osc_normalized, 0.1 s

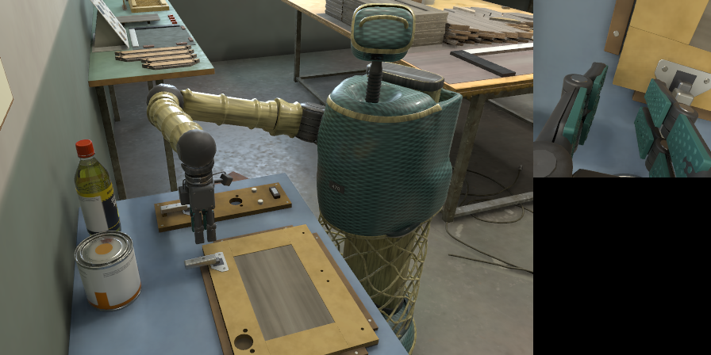R 711 -34 75, 1 -1 -100, 46 89 0, 39. Base. Camera 1223 709 778, -60 -60 -53, -71 71 0

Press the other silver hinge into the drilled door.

[-0.047, -0.132, -0.008, 0.000, 0.000, 0.000, 0.30, 0.000, 0.000, 0.000]
